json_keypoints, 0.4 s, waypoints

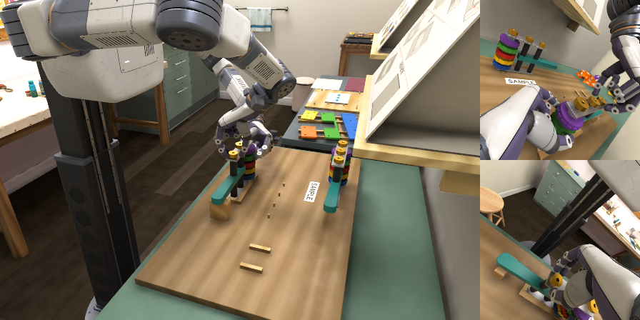R 373 14 161, 0 1 -100, -100 -6 0, 29, tips 15 25 124, 24 69 126, 7 69 126, -10 40 66, -21 39 59. L 374 122 103, -23 -91 -35, -97 24 0, 32, tips 16 -14 125, 16 -77 125, 6 -45 63, -10 -43 56, -22 -42 51. Base. Camera 687 -747 567, -32 83 -46, 93 36 -1
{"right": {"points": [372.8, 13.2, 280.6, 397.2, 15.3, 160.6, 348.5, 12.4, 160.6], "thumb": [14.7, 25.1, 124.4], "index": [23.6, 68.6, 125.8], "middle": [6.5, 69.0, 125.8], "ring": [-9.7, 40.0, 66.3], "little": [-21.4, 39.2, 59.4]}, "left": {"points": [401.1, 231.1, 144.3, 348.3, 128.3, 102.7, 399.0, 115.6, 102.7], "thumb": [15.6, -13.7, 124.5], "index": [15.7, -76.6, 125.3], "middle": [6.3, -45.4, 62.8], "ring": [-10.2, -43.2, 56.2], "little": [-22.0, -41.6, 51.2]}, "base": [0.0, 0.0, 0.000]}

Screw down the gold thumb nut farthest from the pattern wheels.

{"right": {"points": [372.7, 13.8, 280.6, 385.0, 15.1, 160.6, 360.3, 13.7, 160.6], "thumb": [14.7, 29.9, 123.5], "index": [23.9, 61.2, 125.0], "middle": [6.5, 61.9, 124.9], "ring": [-9.7, 40.0, 66.4], "little": [-21.2, 38.5, 58.6]}, "left": {"points": [401.3, 231.2, 144.0, 355.8, 126.6, 102.5, 392.0, 117.5, 102.4], "thumb": [15.6, -29.1, 122.4], "index": [16.7, -61.6, 122.3], "middle": [6.3, -45.4, 62.7], "ring": [-10.3, -43.4, 55.9], "little": [-21.4, -41.8, 52.0]}, "base": [0.0, 0.2, 0.000]}
